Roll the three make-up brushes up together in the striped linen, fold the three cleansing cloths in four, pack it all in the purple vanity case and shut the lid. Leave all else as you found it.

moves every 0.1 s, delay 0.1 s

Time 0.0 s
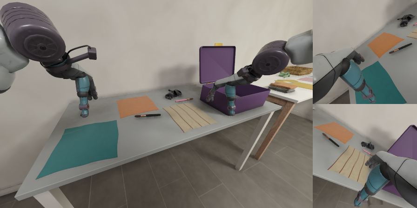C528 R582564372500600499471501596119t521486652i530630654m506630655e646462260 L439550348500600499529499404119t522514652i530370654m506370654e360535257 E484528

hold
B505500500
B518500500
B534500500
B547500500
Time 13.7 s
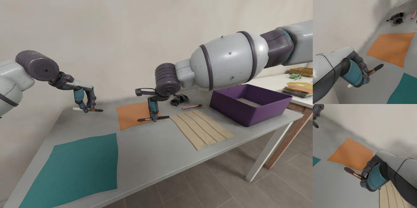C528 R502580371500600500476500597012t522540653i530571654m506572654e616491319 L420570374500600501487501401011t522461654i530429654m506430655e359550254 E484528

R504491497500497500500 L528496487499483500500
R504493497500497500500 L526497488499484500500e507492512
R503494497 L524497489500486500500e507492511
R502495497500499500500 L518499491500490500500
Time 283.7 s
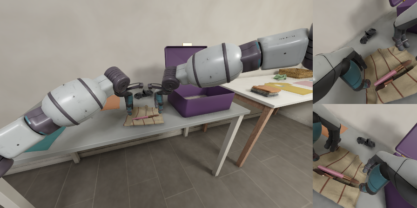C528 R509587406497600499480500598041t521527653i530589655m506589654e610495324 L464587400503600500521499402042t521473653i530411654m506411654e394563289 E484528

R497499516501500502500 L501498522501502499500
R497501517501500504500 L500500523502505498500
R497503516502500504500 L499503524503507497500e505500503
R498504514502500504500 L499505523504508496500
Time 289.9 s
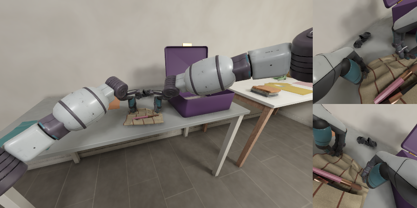C528 R507598413489599502480496598000t522556650i530568653m506566651e609503328 L465598413510599505506505400000t521443649i530432654m506435651e398570290 E484528

R501504500 L500505500i499514495
R501500500 L499501500t504486494m500502499
R501496500 L499497499i499514494
R502492500 L499493499
R502489499 L500489499m501503499
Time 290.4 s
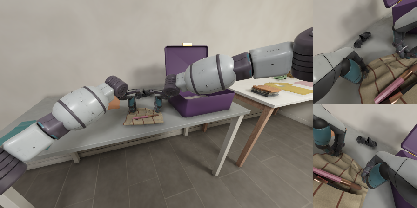C528 R507597412489599501480496598000t522556650i530568653m507566652e609502327 L465597412510599504506504400000t521443649i531433654m506435651e398570290 E484528

R501489499 L500488499
R500491499 L500491499
R500496500 Lt500510504i499498501m499496503
Lt500507504i499502501m499499503
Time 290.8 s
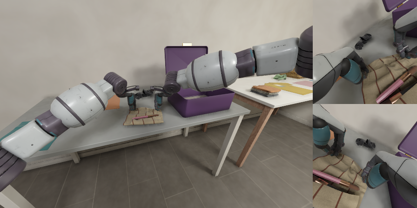C528 R507592412489599501480496598000t522556650i530568653m507566652e610500326 L465593412510599505506504400000t521443649i531433654m506435652e398568290 E484528

Lt500505503m500501502
Lt501499501i500505500m500504500
R500499499 L500498499t501494498i500505498m500502499
R500497498501500500500 L500495497t502484494i499512495m500505497
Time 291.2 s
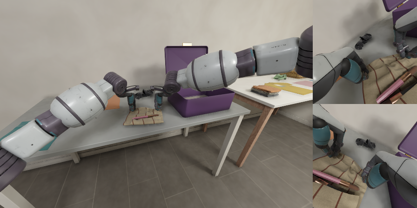C528 R508592412489599501480496598000t522556650i530568653m507566652e610500326 L465593412510599504506504400000t521450653i530434655m506436654e398568290 E484528

R500495497502500500500 L500492496501500500500t502483494i499512495
R500494496503499500500 L500489494t502490497i499508497m500503499
R501494495504499501500 L500487492502500500500t501498500i500503500m500500501
R501494494505498501500 L500486491503499500500t501500500i501502500
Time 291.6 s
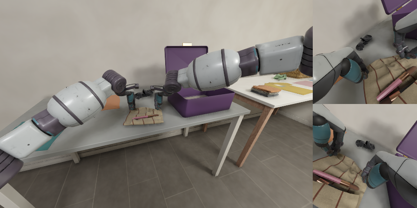C528 R507590411489599505479493598000t522556650i530568653m507566652e612499325 L465589410510599506506505400000t520447652i529435655m506437653e397567290 E484528

R501495493505498501500 L499487491503499500500i501502499m500499500
R500495492505498501500 L500487491503499500500t501499499i500501499
R500495492505498501500 L500488490503499500500i500501499
R500495492504498501500 L500489490503498500500t501497499i500502499
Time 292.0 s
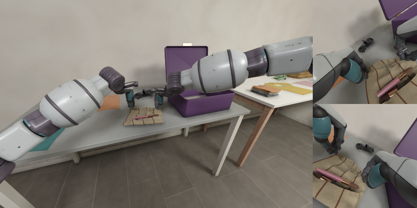C528 R508588408487598512477485596000t522556650i530568653m507566652e616499323 L465583406510599511508510401000t521449653i530434655m506436654e393567288 E484528

R500495493503499501500 L500490490503498500500m500501500
R500496492503499501500 L501491489503499500500e491497494
R500497492503499501500 L501493487503499501500
R501497491503499501500 L500493486504499501500
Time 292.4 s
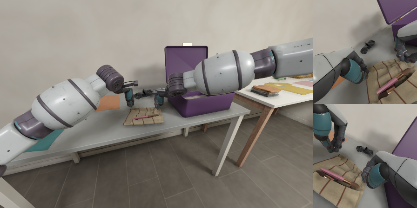C528 R508586405485598517475480595000t522556650i530568653m507566652e619500321 L465579402509598516510515402000t521449652i531434655m505437654e390566285 E484528

R501497491503499501500 L500494485504499500500
R501498491503498501500 L501495485504499500500
R501499492503498501500 L501496484503499501500
R501500492502499501500 L501498484503498501500
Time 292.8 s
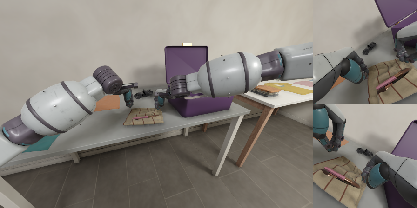C528 R508585401483596521473475593000t522556650i530568653m507566652e623501319 L465577396508597522512521403000t521449652i531434655m505437654e386567282 E484528

R501500492502499501500 L502498485504498500500
R500500491502499501500 L502500485503499500500
R501500492502499501500 L501500485503499500500e492502492
R501500491503499500500 L501501484503498501500
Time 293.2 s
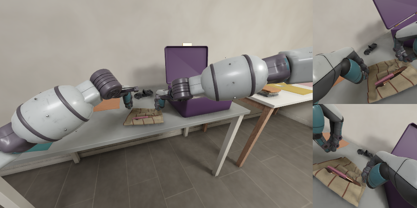C528 R508585398482595524472472592000t522556650i530568653m507566652e627503318 L466576390507596527514526404000t521449652i531434655m505437654e383570278 E484528

R501499491503499500500 L502502484503498501500
R501499491502498501500 L502503485503498500500
R501500492502498501500 L501503486503499500500
R501501493 L502503487502499501500
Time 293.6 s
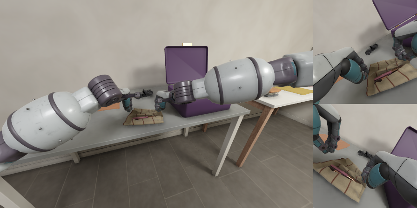C528 R509584395480594527471468590000t522556650i530568653m507566652e630505317 L466576383505594533516531406000t521449652i531434655m505437654e380572275 E484528

R500500493501499500500 L502503489502499501500
R501500495501499501500 L501503492
L500503494501499500500
R500501499501500500500
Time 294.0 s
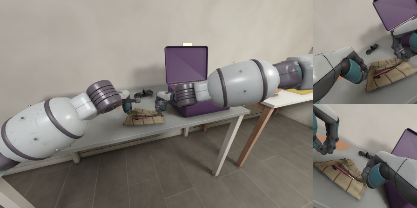C528 R509584392479594528470466589000t522556650i530568653m507566652e632506315 L467578379504593535517534408000t521449652i531434655m505437654e379574273 E484528

hold
hold
hold
L500499507498503500500t501500500i499500500m500498500e500493503
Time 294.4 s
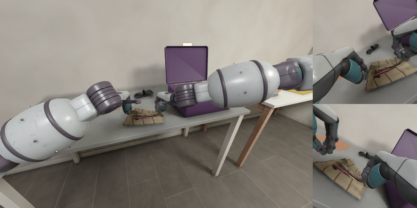C528 R509584392479593529470466589000t522556650i530568653m507566652e632507315 L467578379504593536518534408000t521449652i531434655m505437654e379574272 E484528

L500499515496505501500t500509501i500492501m500492501
L500500523494508502500t501517501i501484501m500486501
L501501527493510502500t500521500i500481500m500482500
L501499529493511501500
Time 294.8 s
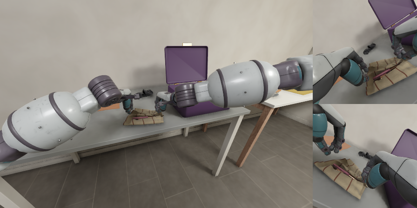C528 R509584392479593529470466589000t522556650i530568653m507566652e632507315 L467578385505596529509528404015t521460653i531424656m505426655e380571275 E484528

L502499529493511501500t500507500m500490500e512486515
L502500528493511502500e513485516
L502501529493511503500e516486517
R501500500 L502504530494511503500e519488518
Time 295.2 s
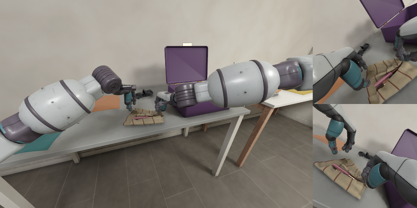C528 R509584392479593529470466589000t522556650i530568653m507566652e632507315 L468578397506598517492517402036t521471653i530414655m505414654e385565282 E484528

L502506531494512503500
L503509529494512504500
L503512525495511504500
L503514518497508503500
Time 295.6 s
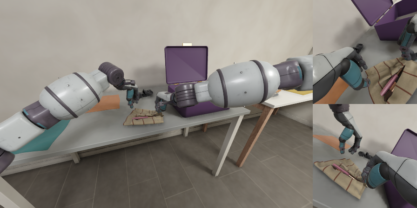C528 R509584392479593529470466589000t522556650i530568653m507566652e632507315 L468582409503600506475506403037t521470653i530414655m505414655e394560290 E484528

L502515511498505501500
L502514505
L501512502
L501507501
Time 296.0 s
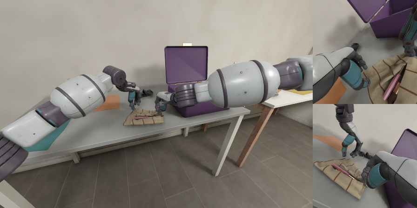C528 R509584392479593529470466589000t522556650i530568653m507566652e632507315 L469587413502600503468503405037t521470653i530414655m505414655e400561293 E484528

hold
L500500500
hold
Lt500501500i500499500m500499500
L502502501
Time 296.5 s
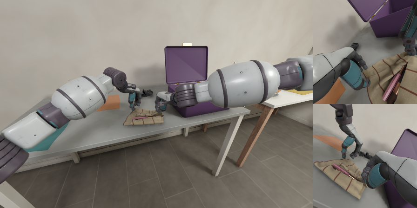C528 R509584392479593529470466589000t522556650i530568653m507566652e632507315 L469589413501600503469503405037t521470653i530414655m505413655e400562293 E484528

L503504502
L503505502500500501500
L503505502
L503505502
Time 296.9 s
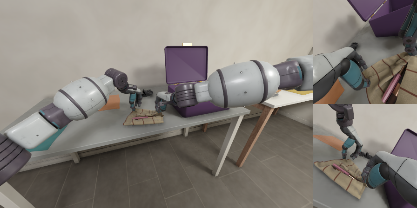C528 R509584392479593529470466589000t522556650i530568653m507566652e632507315 L470590414501600503469503405038t521471653i530413655m505413655e401562294 E484528

L502505501
L501505501
L500505500
L500506500e498500499
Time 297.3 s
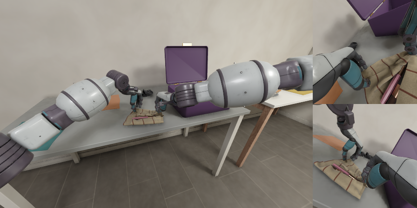C528 R509584392479593529470466589000t522556650i530568653m507566652e632507315 L471593414501600503469503405038t521471653i530413655m505413655e402563294 E484528

L500506500
L500505500
L501505500
L501505500
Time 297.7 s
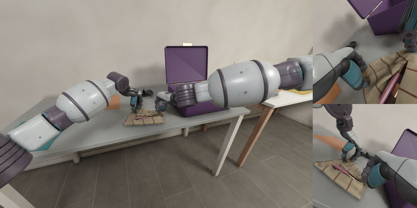C528 R509584392479593529470466589000t522556650i530568653m507566652e632507315 L471595414501600503469503405038t521471653i530413655m505413655e401564294 E484528

hold
hold
hold
L500501500
L500502501
